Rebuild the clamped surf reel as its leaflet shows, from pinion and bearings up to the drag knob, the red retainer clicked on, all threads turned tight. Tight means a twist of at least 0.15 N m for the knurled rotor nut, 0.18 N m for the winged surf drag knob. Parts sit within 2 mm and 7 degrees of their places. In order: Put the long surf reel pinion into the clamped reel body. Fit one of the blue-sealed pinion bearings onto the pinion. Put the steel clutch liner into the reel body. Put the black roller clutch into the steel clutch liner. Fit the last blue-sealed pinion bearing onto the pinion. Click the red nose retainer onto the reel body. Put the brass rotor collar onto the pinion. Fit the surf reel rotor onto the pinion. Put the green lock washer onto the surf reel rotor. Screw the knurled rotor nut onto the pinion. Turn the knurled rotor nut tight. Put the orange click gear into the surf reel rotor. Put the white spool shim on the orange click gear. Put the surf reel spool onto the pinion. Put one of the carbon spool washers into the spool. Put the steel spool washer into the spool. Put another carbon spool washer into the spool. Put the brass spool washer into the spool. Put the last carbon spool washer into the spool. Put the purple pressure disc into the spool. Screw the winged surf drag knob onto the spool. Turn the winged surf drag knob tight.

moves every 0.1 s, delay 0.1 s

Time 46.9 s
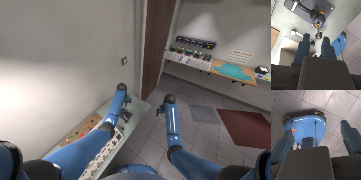C548 R557687346500600500600500498094e554653270 L472686374500600501597500476025e456639296

L461512492500517500500
L461522492500518500500
L467528494500517500500
L475529496500514501500
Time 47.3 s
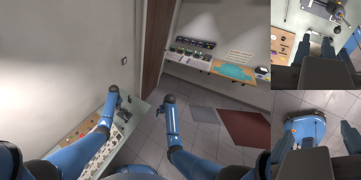C548 R557686346500600500600500498094e554653271 L456691372500600500588500453025e449643293

L484522498500509501500
L492513499
L496505499
hold
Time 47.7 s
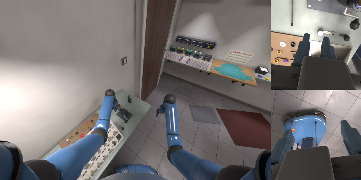C548 R557687346500600500600500498094e554653270 L448700370500600500581500441025e446644290

L500500499
hold
hold
B498504500
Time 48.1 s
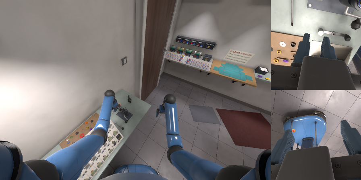C548 R557687346500600500600500498094e554653270 L448701370500600500581500441025e446644290

B493511500
B488519500
B484526500
B481532500
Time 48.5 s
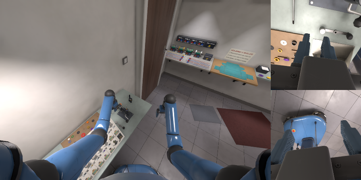C548 R557687345499600500600501498094e552653269 L447701369499600499581500441025e444644289

B478536499
B476539499
B475541500
B475541500
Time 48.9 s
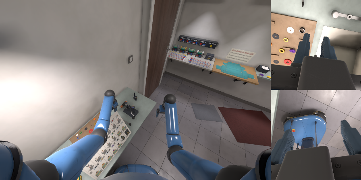C548 R558686346500600500600500498094e554653270 L448701370500600500581500441025e446644290

B476540499
B478537499
B480534500
L501500501 B483529500
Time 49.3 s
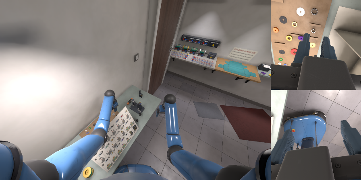C548 R558686346500600500600500498094e555653271 L448701370500600500581500441025e446644291

B486522500
B490515500
B495508500
hold
